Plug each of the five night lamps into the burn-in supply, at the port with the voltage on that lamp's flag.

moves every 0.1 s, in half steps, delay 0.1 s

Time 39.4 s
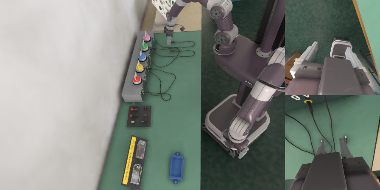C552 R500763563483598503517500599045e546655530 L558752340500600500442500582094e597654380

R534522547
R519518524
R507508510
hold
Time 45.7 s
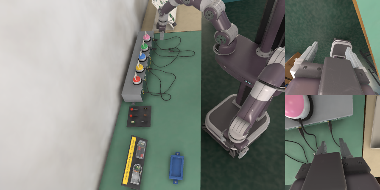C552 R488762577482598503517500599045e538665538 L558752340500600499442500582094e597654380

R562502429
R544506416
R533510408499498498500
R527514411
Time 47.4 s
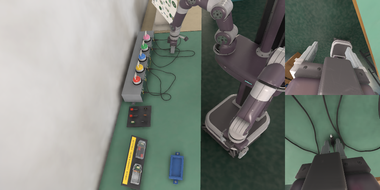C552 R504776547484599502516500599024e543658525 L558752340500600500442500582094e597654380

R502500499
R502500499500500500500
hold
R502500499500500500476
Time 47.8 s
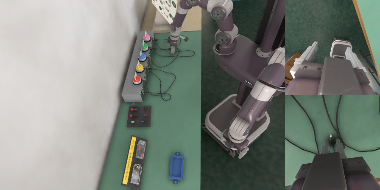C552 R504776547483599503517500599024e543659525 L558752340500600500442500582094e597654380

hold
hold
hold
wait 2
R499482494
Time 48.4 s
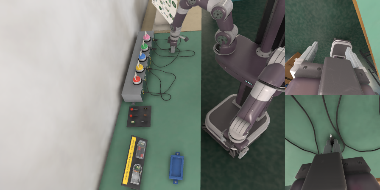C552 R504776547483599503517500599011e543659525 L558752340500600500442500582094e597654380

R495464482
R489456454
R479454427
R475464409
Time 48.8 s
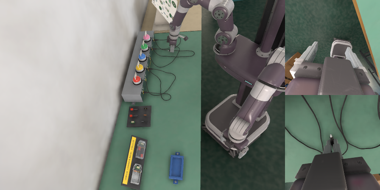C552 R502770542483598503517500599011e544654521 L558752340500600499442500582094e597654380

R472478404
R471486402
R470490401
R470494401
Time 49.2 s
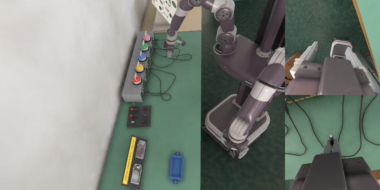C552 R496764522483598504517499599011e543650509 L558752340500600499442500582094e597654380

R470498401
R468500401
R468500401
R465500401
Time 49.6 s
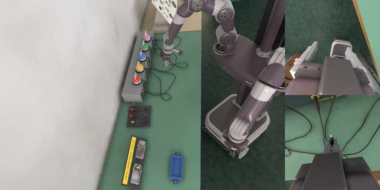C552 R490764503483599504517499599011e540650497 L558752340500600499442500582094e597654380

R460502403
R454506409
R444510421
R431518460
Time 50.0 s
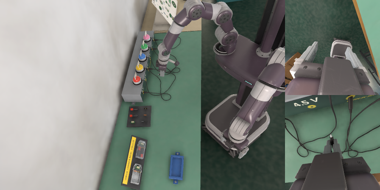C552 R480765479483599504517499599011e534655487 L558752340500600499442500582094e597654380

R423520496
R435512510
R456504510
R479500507
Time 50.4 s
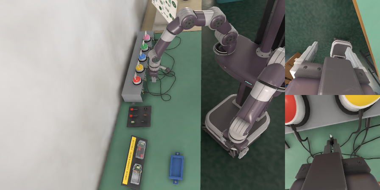C552 R465769475484599503517500599011e524664484 L558752340500600500442500582094e598654380

hold
hold
hold
hold
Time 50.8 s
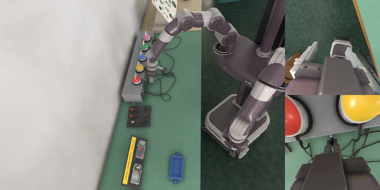C552 R462769476483598503517500599011e523665484 L558752340500600500442500582094e598654380

R496496502
R490496503
R488496502
R488498504
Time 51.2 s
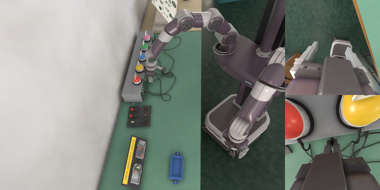C552 R460769476483599503517500599011e522666485 L558752340500600500442500582094e598654380

R484498504
R480498504
R475496504
R471496504
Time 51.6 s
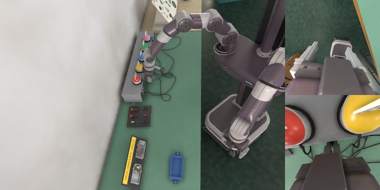C552 R458769476485599503517499599011e520668485 L559752340500600500442500582094e598654380

hold
R481496503
R492496502
R504496500
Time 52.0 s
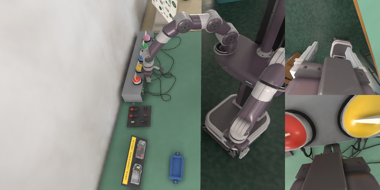C552 R457769477485599503517499599011e519669485 L559752340500600500442500582094e597654380

R506496499
hold
hold
hold
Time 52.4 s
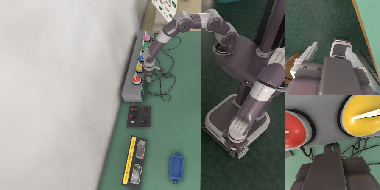C552 R457769477483599503517500599011e520668485 L558752340500600499442500582094e597654380

R504496500
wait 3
R504496500500500500518
hold
hold
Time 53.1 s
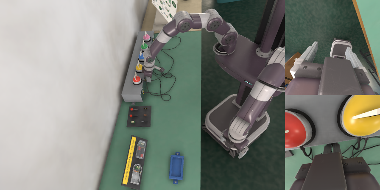C552 R457769477483599503517500599015e521668485 L558752340500600500442500582094e598654380

hold
hold
R508486498
R519470497500500500531
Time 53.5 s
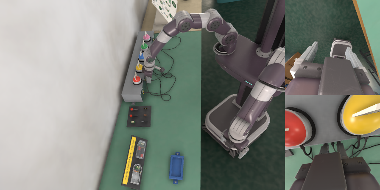C552 R458769476483599503517500599029e521668485 L558752340500600500442500582094e598654380

R536452495
R550438492
R559434491
R563436491
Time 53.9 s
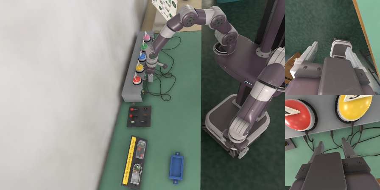C552 R464759475482598503517500599060e528659485 L558752340500600500442500582094e598654380

R561442491
R554448492
R540462495
R525478496
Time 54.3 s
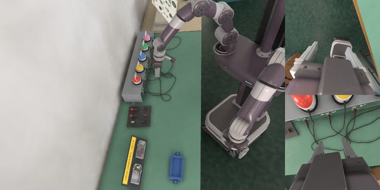C552 R477747473482598503517500599060e541648486 L558752340500600500442500582094e597654380

R512490498
hold
R503498501
hold
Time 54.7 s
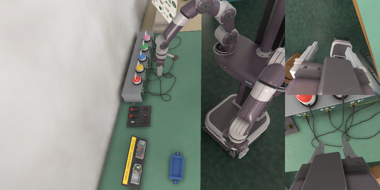C552 R480744473483598503517500599060e544646486 L558753340500600500442500582094e597654380

hold
hold
hold
hold
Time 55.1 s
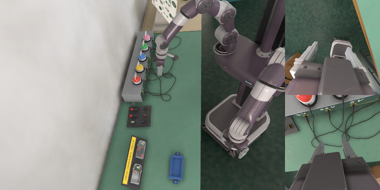C552 R480744473483599503517500599060e544646486 L558752340500600500442500582094e597654380

hold
hold
hold
hold
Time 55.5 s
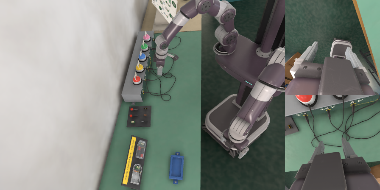C552 R480744473483599503517500599060e544646486 L558752340500600500442500582094e597654380

done
